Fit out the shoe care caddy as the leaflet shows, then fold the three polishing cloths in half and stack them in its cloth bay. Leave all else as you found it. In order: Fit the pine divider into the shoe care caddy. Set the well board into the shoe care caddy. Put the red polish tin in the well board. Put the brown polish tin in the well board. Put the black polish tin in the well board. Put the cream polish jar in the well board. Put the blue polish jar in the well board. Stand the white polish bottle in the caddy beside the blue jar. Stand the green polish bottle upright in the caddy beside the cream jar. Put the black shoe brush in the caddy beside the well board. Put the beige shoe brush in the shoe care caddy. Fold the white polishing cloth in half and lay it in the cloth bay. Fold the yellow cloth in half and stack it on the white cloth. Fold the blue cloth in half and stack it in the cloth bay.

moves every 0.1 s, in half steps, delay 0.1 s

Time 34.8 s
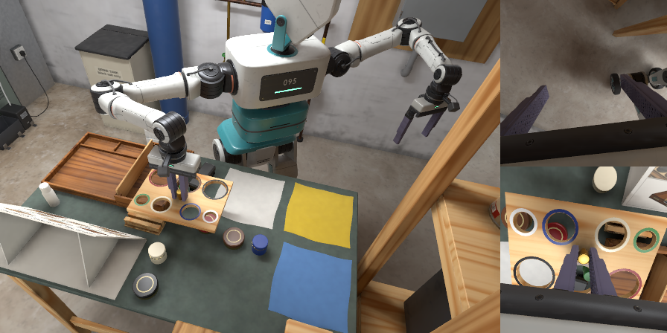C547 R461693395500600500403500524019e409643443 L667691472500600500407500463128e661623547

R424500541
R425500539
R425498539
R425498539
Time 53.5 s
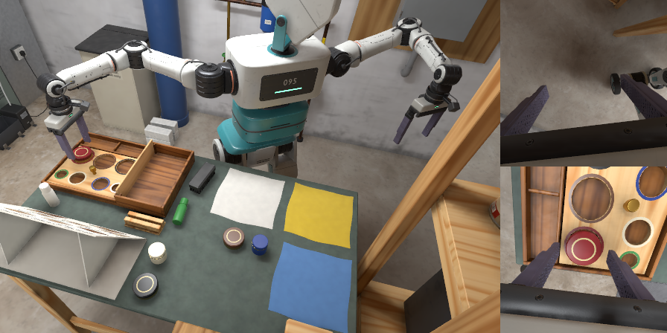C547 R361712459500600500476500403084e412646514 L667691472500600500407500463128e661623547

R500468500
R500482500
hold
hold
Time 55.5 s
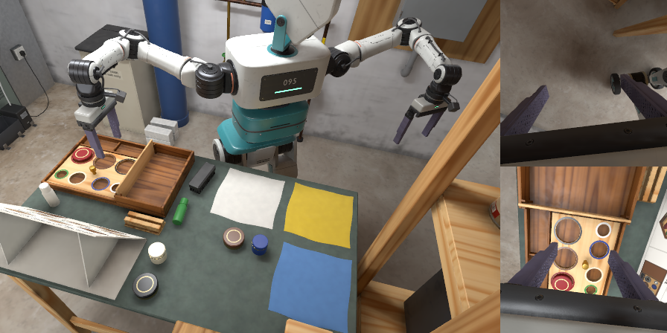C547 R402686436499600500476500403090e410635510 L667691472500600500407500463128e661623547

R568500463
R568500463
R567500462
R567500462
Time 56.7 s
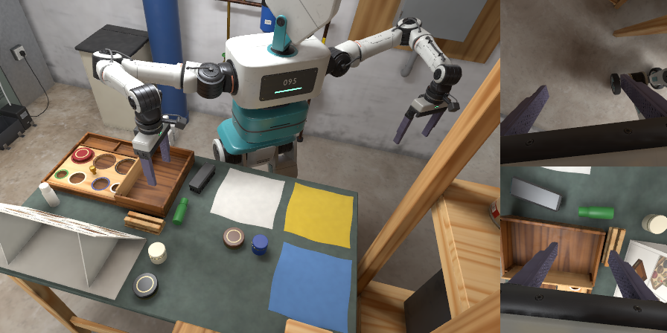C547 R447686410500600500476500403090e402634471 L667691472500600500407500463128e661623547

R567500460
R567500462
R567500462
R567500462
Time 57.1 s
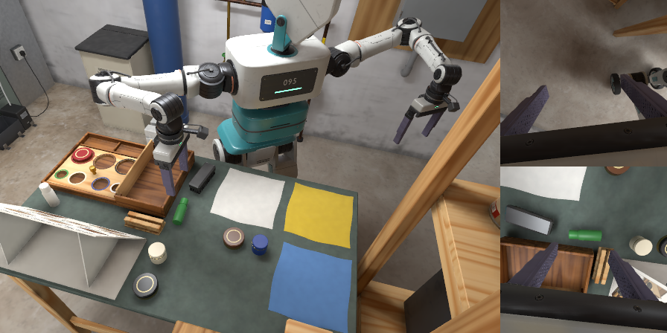C547 R462686402500600500476500403090e406640450 L667691472500600500407500463128e661623547

R567500460
R569500461
R568502463e550516431
R567502462e549500441
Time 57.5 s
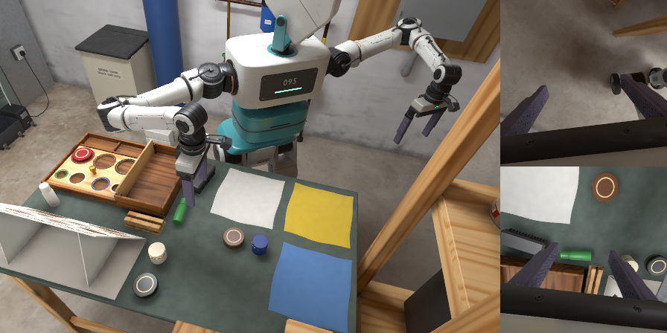C547 R478686393500600500476500403090e417648430 L667691472500600500407500463128e661623547

R567500462e554492443
R567502462e549486452
R567512462e547482457
R563524465e542484464
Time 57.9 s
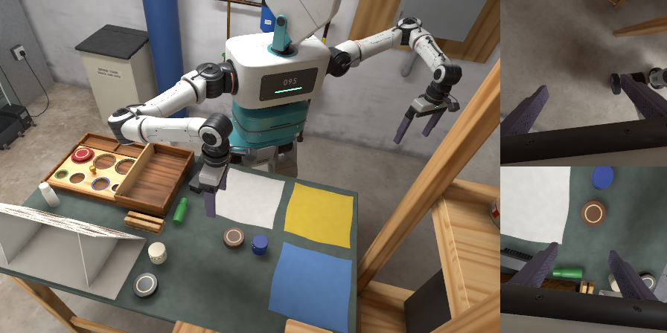C547 R493687385500600500476500403090e429646417 L667691472500600500407500463128e661623547

R553540470e537496473
R540554476e528514482
R524568485e513524492
R513574492
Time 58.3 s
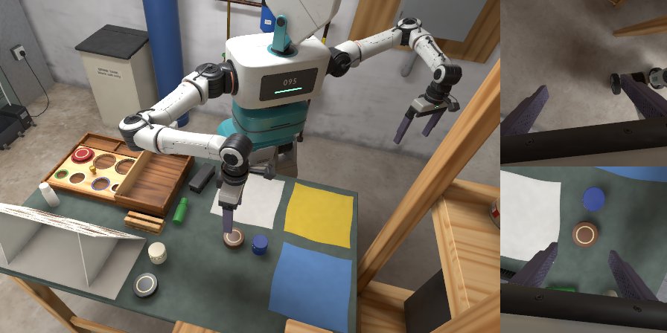C547 R503697379499600500476500403090e437646411 L667691472500600500407500463128e661623547

R505576498
R502576501
R500568500
R500560500
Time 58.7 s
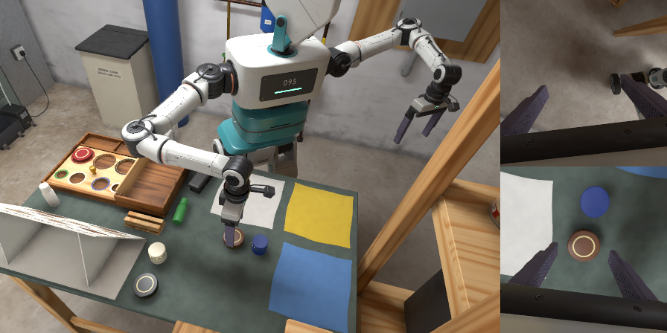C547 R504714378500600500476500403090e437652411 L667691472500600500407500463128e661623547

R500544500
R500530500
R500516500
hold
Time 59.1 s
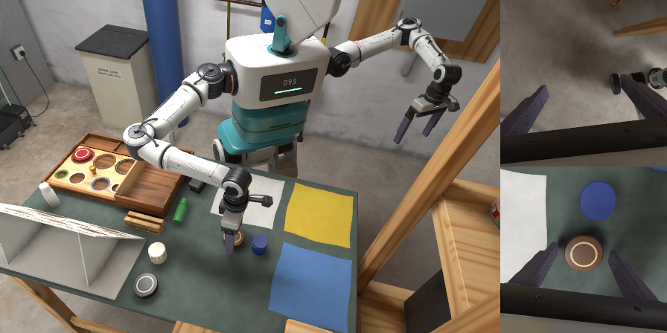C547 R504723378500600500476500403090e437655412 L667691472500600500407500463128e661623547

hold
R500498500500500500495
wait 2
R500500500
R500500500500500500495
hold
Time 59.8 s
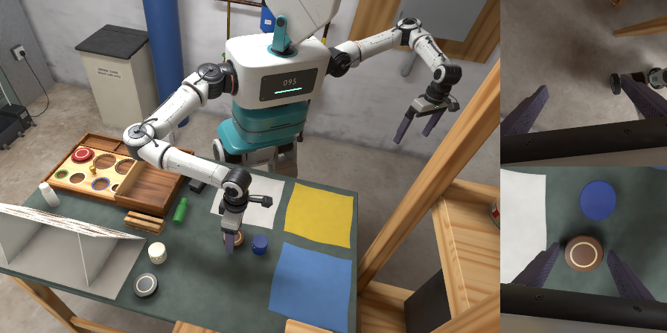C547 R504722378500600500476500403085e437656412 L667691472500600500407500463128e661623547

R500500500500500500495
hold
R500500500500500500495
hold
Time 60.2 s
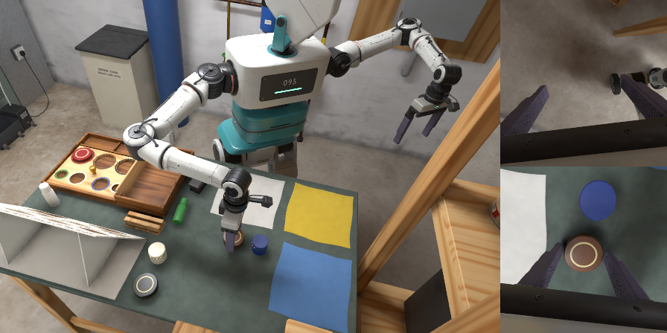C547 R504722378500600500476500403075e437656412 L667691472500600500407500463128e661623547

R500500500500500500495
hold
R500500500500500500495
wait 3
R500482500
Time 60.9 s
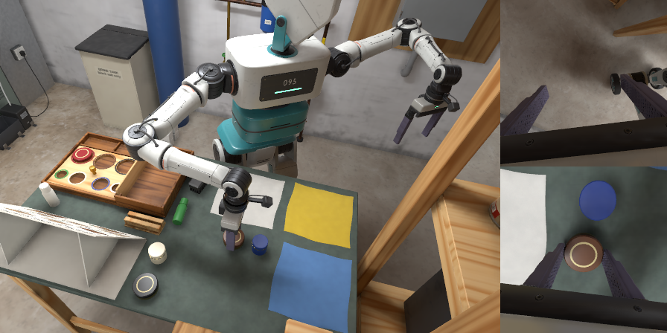C547 R504722378500600500476500403067e437656412 L667691472500600500407500463128e661623547

R500462500
R497440501
R495428502
R488426504
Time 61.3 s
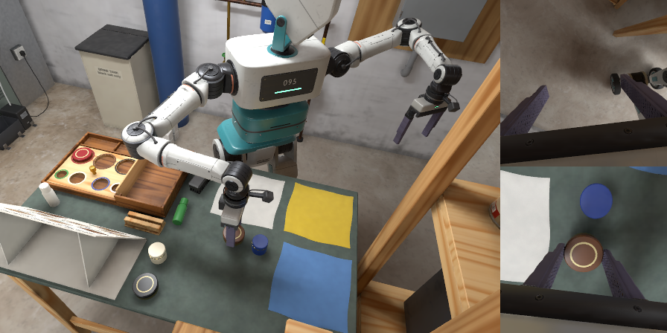C547 R504717378500600500476500403067e437653412 L667691472500600500407500463128e661623547

R478428509
R465434515
R460440518
R460448518
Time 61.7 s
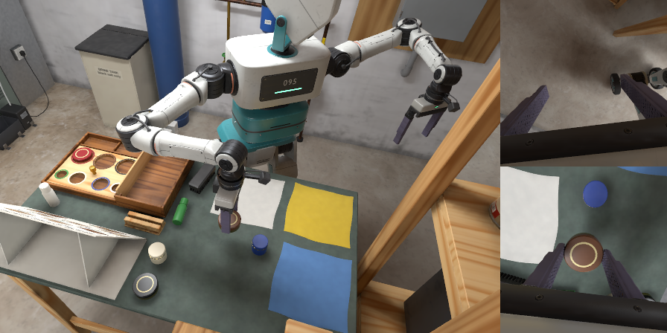C547 R499699380500600500476500403067e434648413 L667691472500600500407500463128e661623547

R463454514
R473466511
R482478509
R490490503
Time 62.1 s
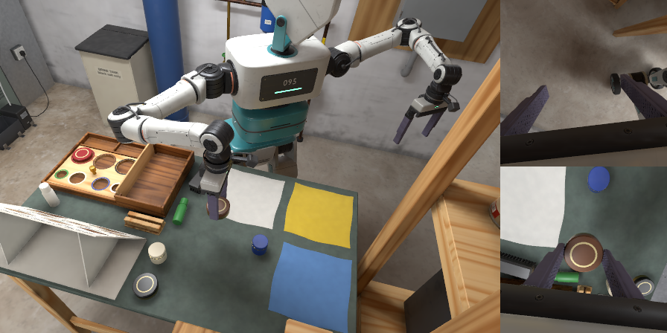C547 R491689383500600500476500403067e428645417 L667691472500600500407500463128e661623547

R497496501
hold
hold
B500500499
B500500489
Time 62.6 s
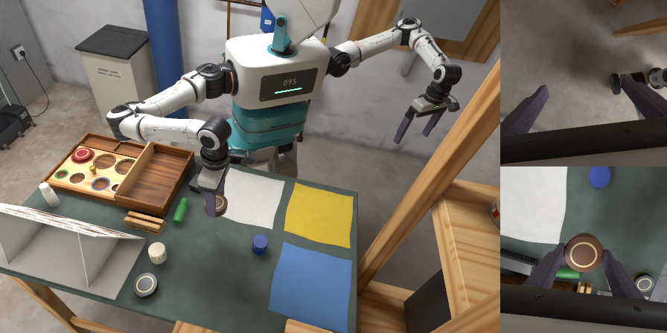C547 R490687384500600500476500403067e428644418 L667691472500600500407500463128e661623547

B500500472
R498500499 L499500497 B500500457
B500500453
B500500460
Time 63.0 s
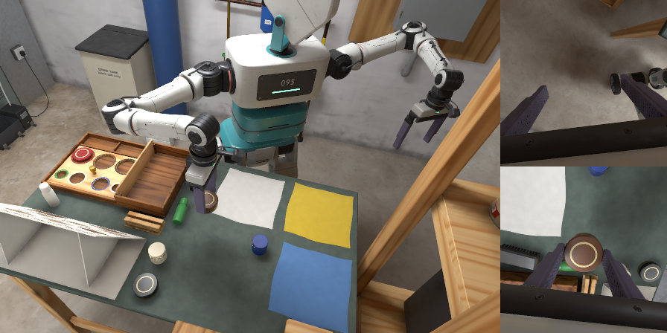C547 R481687388500600500469500405067e421644426 L664691462500600500404500470128e664623537

B500500476
hold
R503500499 L501500503
hold
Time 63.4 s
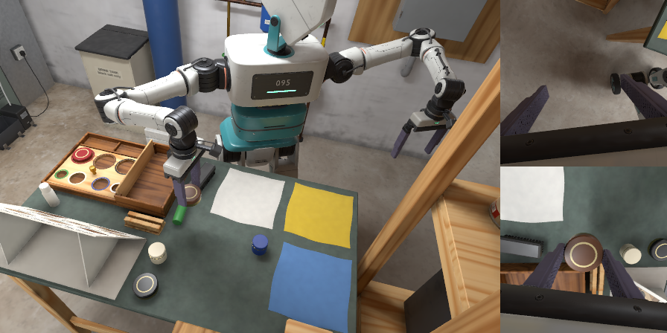C547 R471687392500600500461500408067e414644436 L659691451500600500402500478128e665623526

R500500500
hold
hold
hold
R486500510500502500500
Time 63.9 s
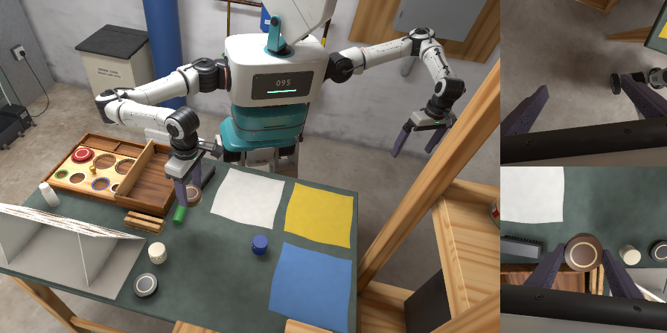C547 R471688392500600500461500408067e415644435 L660691452500600500402500478128e665623527

R469500521500504500500
R453498530500506500500
R442498537500506500500
R438500542502506501500
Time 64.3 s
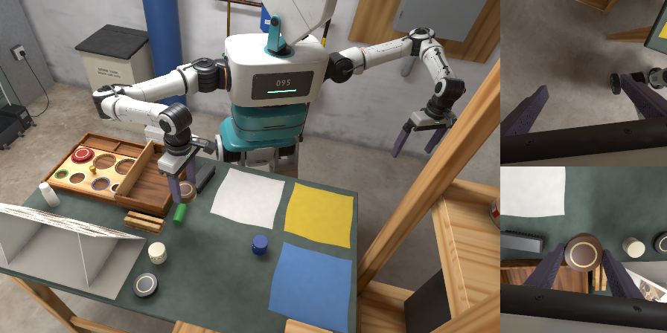C547 R465687396500600500459500409067e410644441 L660691452500600500402500478128e665623527

R440500542502506501500
R439498540500508500500
R439498540500508500500
R439498540502506501500
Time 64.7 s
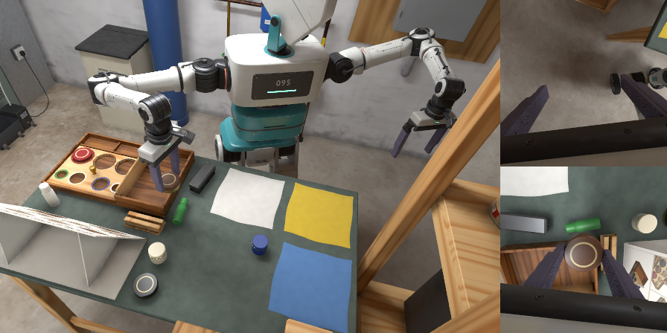C547 R453687404500600500455500411067e402643457 L660691452500600500402500478128e665623527

R439500540502506501500
R441500541502508501500
R441498541500508500500
R439498540499506502500
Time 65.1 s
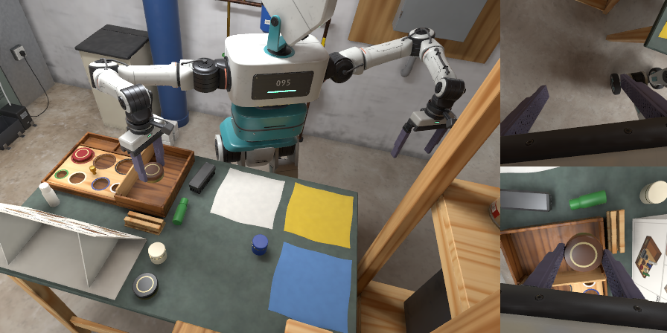C547 R438687414500600500449500414067e398642473 L660691452500600500402500478128e665623527

R438500542501506503500
R439500540502508501500
R439500540500508500500e507482570
R439498540500508500500e512466574
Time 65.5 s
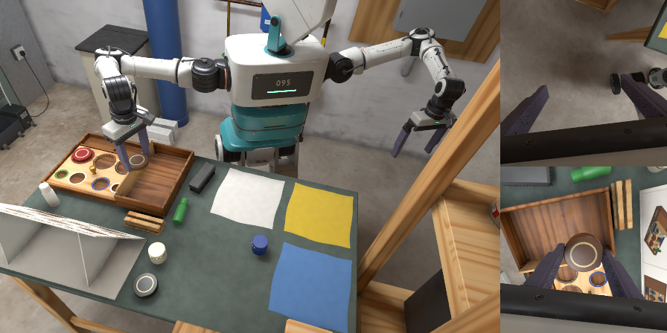C547 R425687423500600500445500417067e397640490 L660691452500600500402500478128e665623527

R438498542502506501500e516458567
R439498540501506503500e517470559
R440498538499508502500
R439498540500508500500
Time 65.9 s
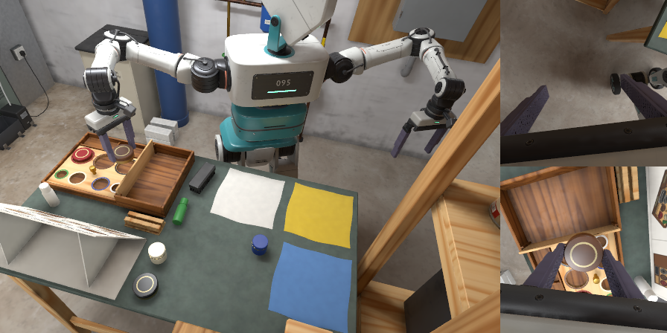C547 R412687431500600501441501419067e401633505 L660691452500600500402500478128e665624527

R438500542500508500500
R441504541500508500500
R443508541501508503500
R445520540
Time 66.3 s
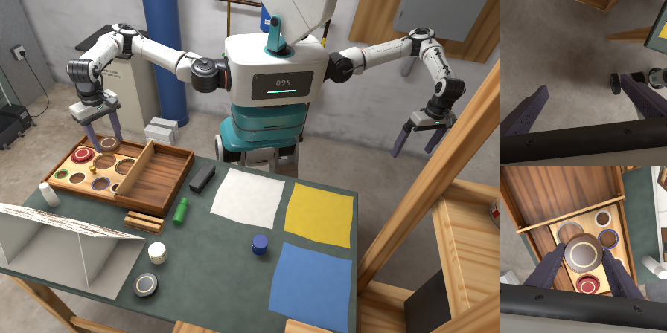C547 R397687441500600500436500423067e404632515 L660691452500600500402500478128e665624527

R452534538500502500500e513512530
R460546535e511516527
R466554530e510516525
R474560527e508516520
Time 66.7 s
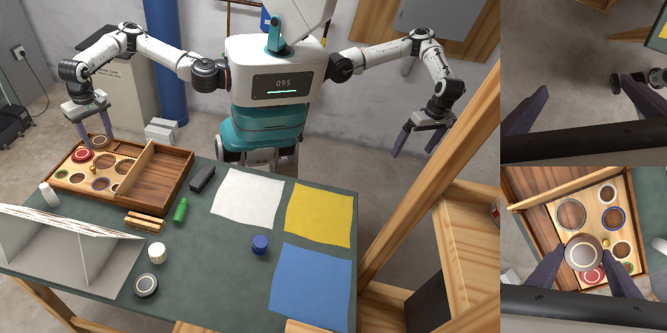C547 R387695450500600500434500425067e407634521 L660691452500600500402500478128e665624527

R483564519
R490562509
R497554503
R500540500
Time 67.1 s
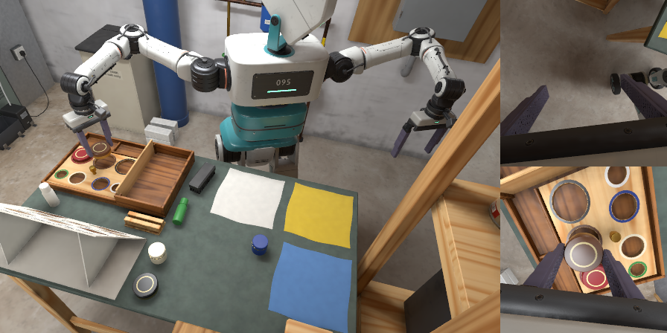C547 R382709454500600501434501425067e408637524 L660691452500600500402500478128e665623527

R500526500
R500512500
hold
hold
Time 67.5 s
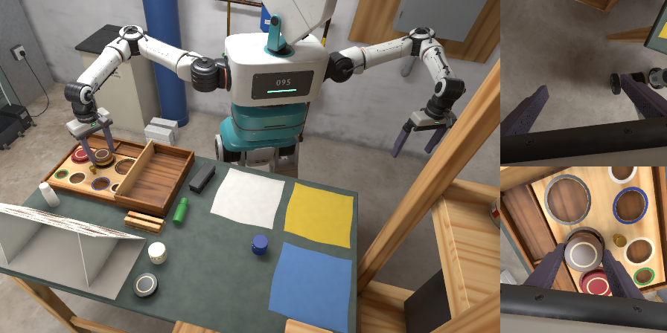C547 R382715454500600500434500425067e408638524 L660691452500600500402500478128e665623527

R501504498
R501510498
R501514498e499508497
R501516498e499514502
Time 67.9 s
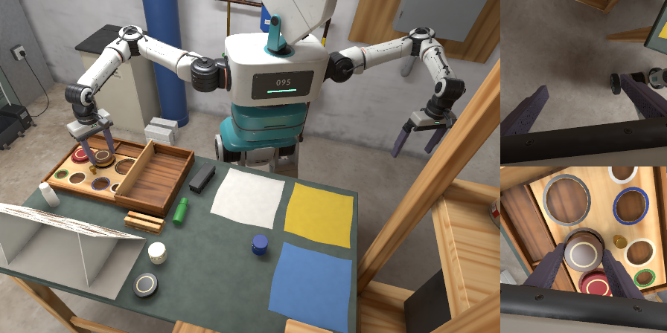C547 R382717454500600501434500425067e408638523 L660691452500600500402500478128e665623527

R500516500e499510502
R500514500
R500512500
R500506500
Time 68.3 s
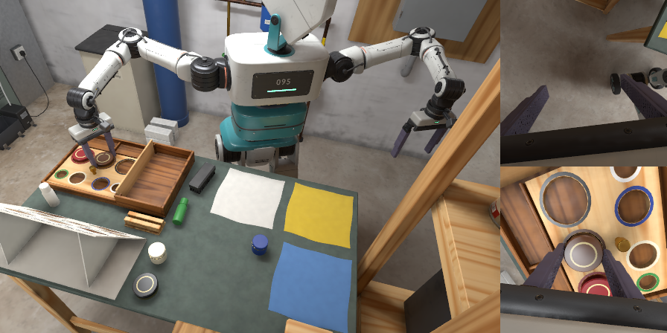C547 R382720454500600500434500425067e407640523 L660691452500600500402500478128e665623527

R500502500
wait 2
R500502500500500500516
R500500500
hold
R500496500
R500478500
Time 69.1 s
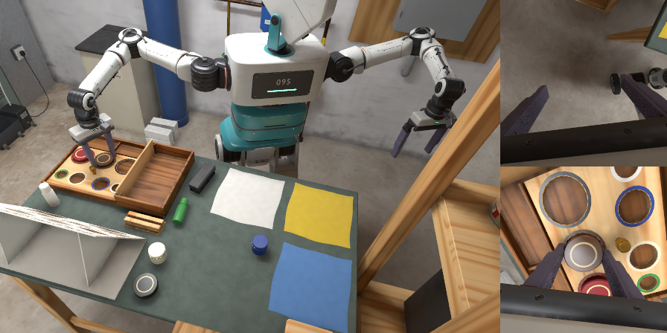C547 R382720454500600500434500425073e407640523 L660691452500600500402500478128e665623527

R502458501
R502450501
R500452500
R498460499e502494501
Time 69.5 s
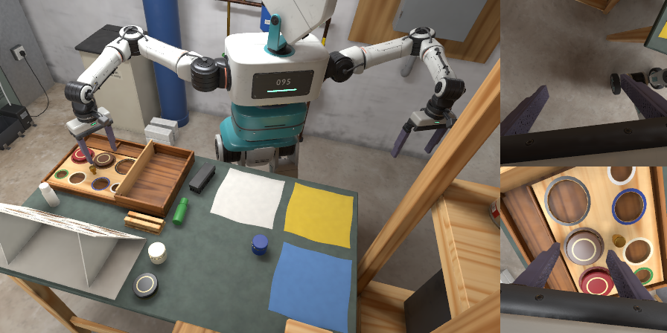C547 R383713454500600500434500425083e408637524 L660691452500600500402500478128e665623527

R500468500
R500482500
hold
hold
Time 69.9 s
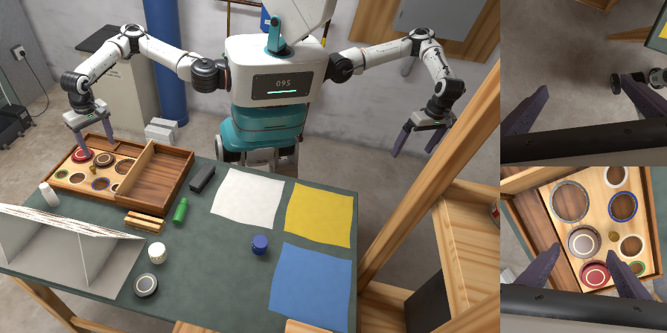C547 R382706453500600500434500425083e408636524 L660691452500600500402500478128e665624527

hold
R500500500
R505490498500500500507
R511476493
R519458488
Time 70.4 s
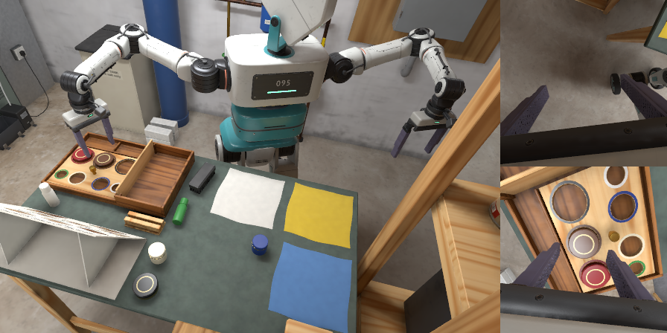C547 R383706453500600500434500425083e408636524 L660691452500600500402500478128e665624527

R526442482e495490490
R534438476e491492482
R541444468e488490474
R546456461500496500500e485488465
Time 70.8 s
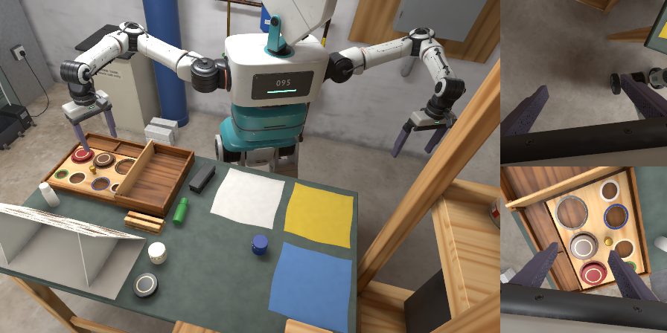C547 R388693449499600500434500425090e407634522 L660691452500600500402500478128e665624527

R550470454502492501500e481492457
R552484449501490503500
R553494447501488503500e483482445
R554500445501488503500e486476444
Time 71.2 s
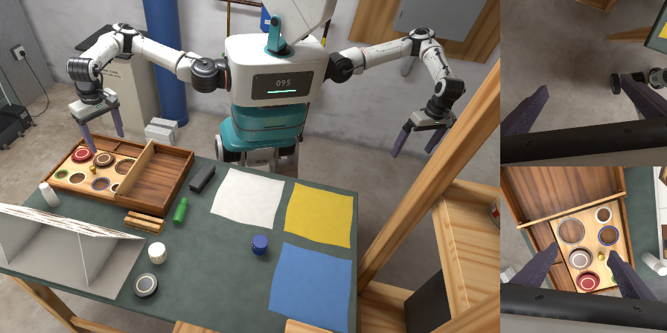C547 R399686440498600501438500422090e403632513 L660692452500600500402500478128e665624527

R555502445501488503500
R554500445501490503500
R554500445501490503500
R554500445501490503500
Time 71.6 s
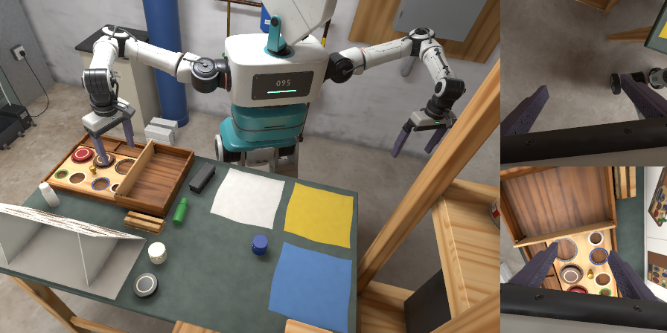C547 R410686429496600502444499417090e400629499 L660691452500600500402500478128e665624527

R554500445501490503500
R554500445501488503500
R554500445501488504500
R554500445501490504500
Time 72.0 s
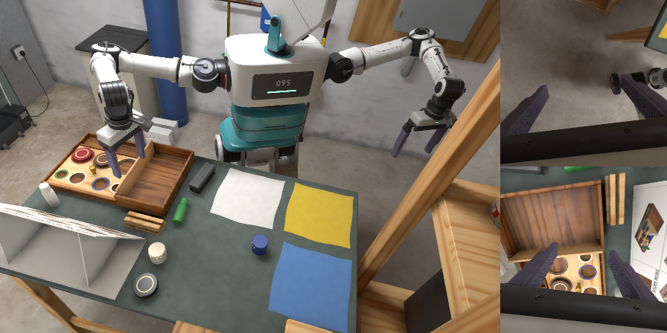C547 R423686415493600503452500412090e398635479 L660691452500600500402500478128e665624527

R554500445501490503500
R548502453502490501500e520536420
R536502464499492502500e519510447 Le498496499
R527500471499494502500e516498461
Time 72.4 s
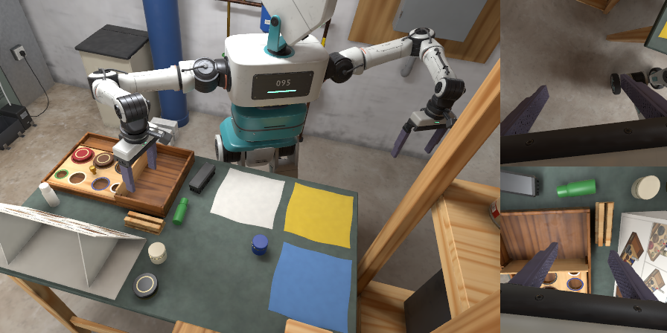C547 R434686404490599504458500409090e401645459 L660691452500600500402500478128e665623527

R525494471499496502500e516494461
R530498468501494503500e519492458 Le501504503
R542502460501492503500e529494447
R550498448501490503500e538492435 Le500504500
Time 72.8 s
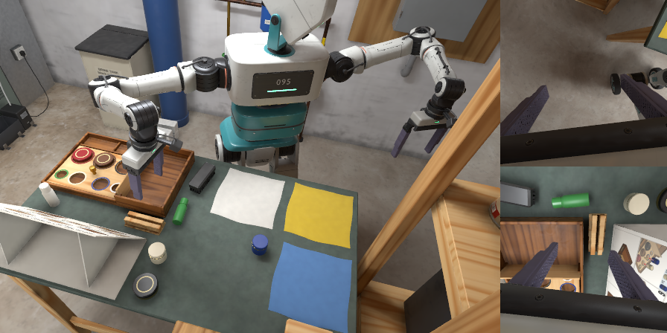C547 R441686397488599504463500407090e405644450 L660691452500600500402500478128e665623527

R554500443501488504500e542492436
R550504442501488504500e547488438
R545508440501486503500e547482445
R534512434501488503500e547478451
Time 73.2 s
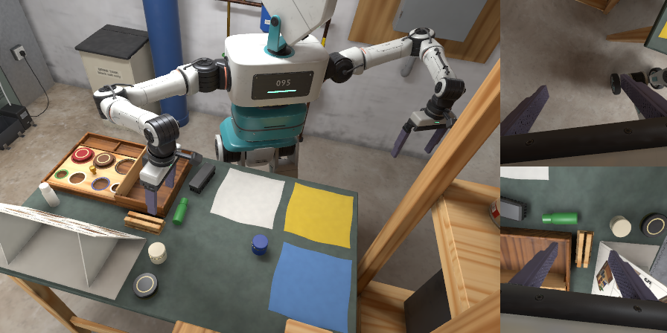C547 R453686385485599505471500404090e415642435 L660691452500600500402500478128e665624527

R523520430499494502500e541478462
R508526429e537484468
R495532430e533494473
R486536431
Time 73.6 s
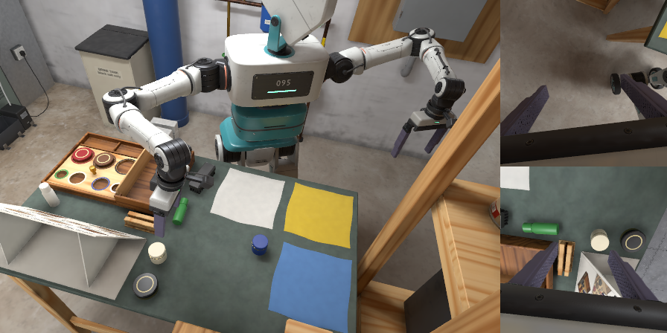C547 R458690369483598505476501403090e425637425 L660691452500600500402500478128e665623527

R479536433
R474538436
R471540437
R475538440
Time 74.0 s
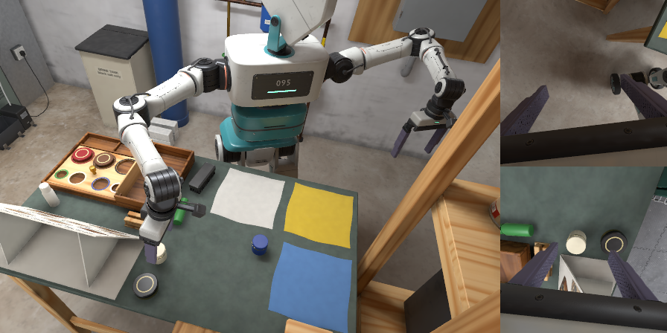C547 R454698355483598505476501403090e433639419 L660691452500600500402500478128e665624527

R479534446
R481528453
R485524465
R491516478
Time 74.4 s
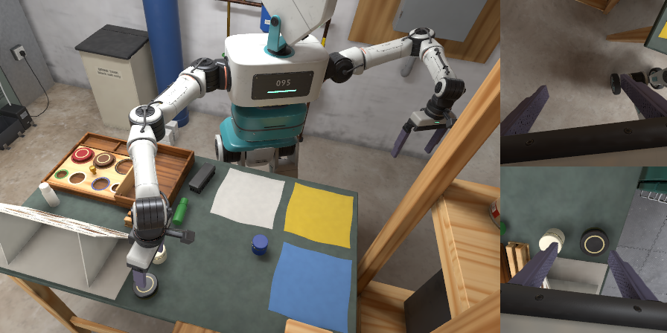C547 R449705343483599505476501403090e445641413 L660691452500600500402500478128e665624527

hold
R499502497
hold
hold
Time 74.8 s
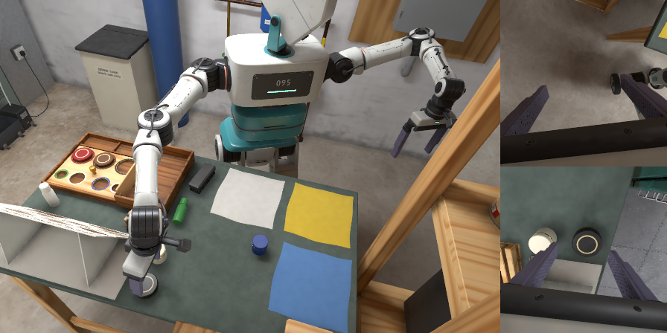C547 R448707340483599504476500403090e449642411 L660691452500600500402500478128e665624527

R494522498500500500497
R487546493
R487554493
R489552496
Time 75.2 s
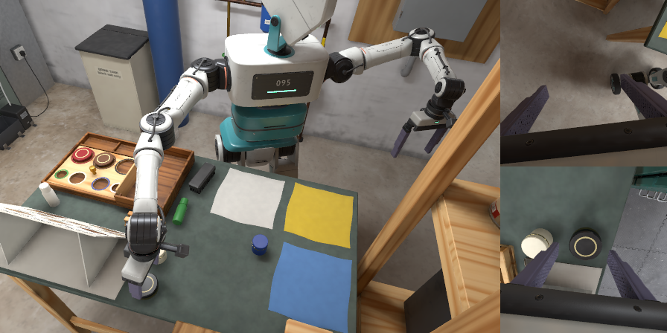C547 R446713339483599504476500403087e450645411 L660691452500600500402500478128e665624527

R492542497
R496534499
R500518500
R500506500
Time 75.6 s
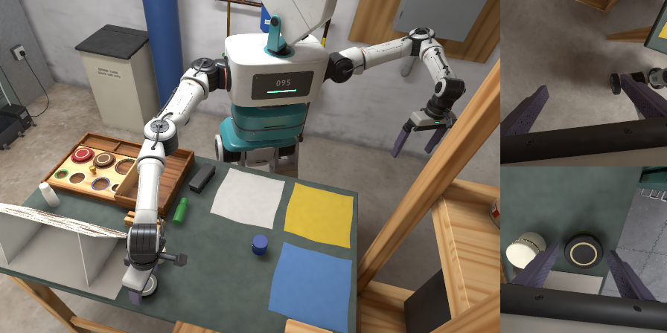C547 R445722339483599504476500403087e452649410 L660691452500600500402500478128e665624527

hold
hold
R500500500500500500495
hold
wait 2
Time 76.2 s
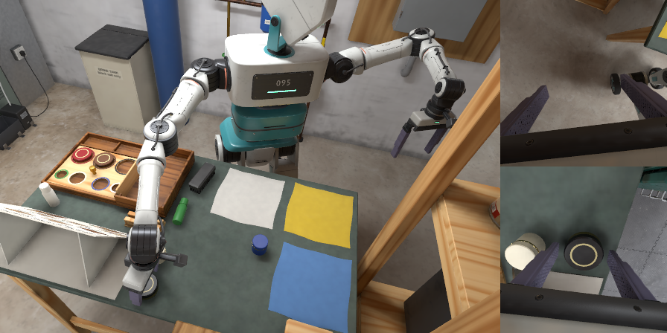C547 R445722339483599504476500403087e452650411 L660691452500600500402500478128e665624527

R500498500500500500495
hold
R500500500500500500495
hold
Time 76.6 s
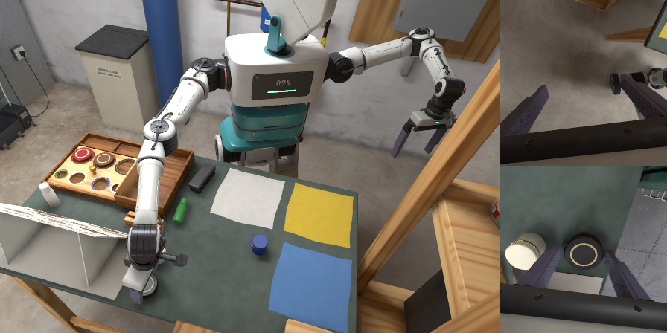C547 R445722339483599504476500403077e452649411 L660691452500600500402500478128e665624527

R500500500500500500495
hold
R500500500500500500495
hold
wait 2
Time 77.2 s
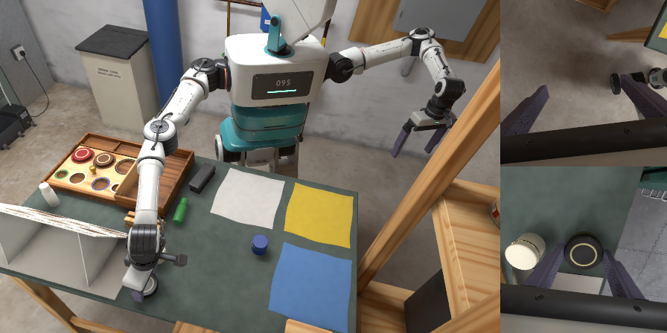C547 R445722339483599504476500403067e452650411 L660691452500600500402500478128e665624527

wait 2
Re499510502
R500498500
R502484501
R506464500
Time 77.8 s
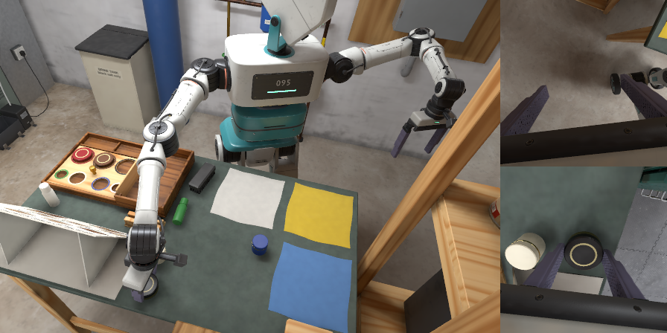C547 R445722339483599504476500403067e452651411 L660691452500600500402500478128e665624527

R510444501
R511432504
R515430512
R520434522
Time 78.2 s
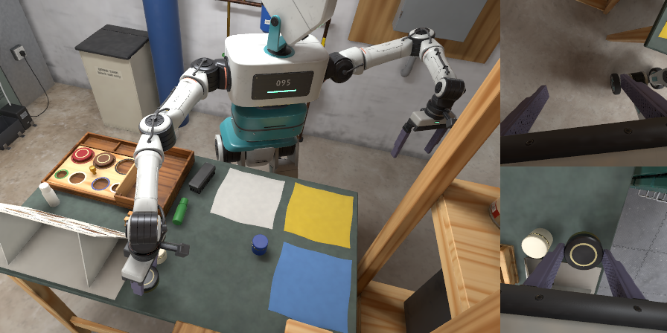C547 R447709339483599504476500403067e450646411 L660691452500600500402500478128e665624527

R521442537
R522454550
R525466560
R526472564
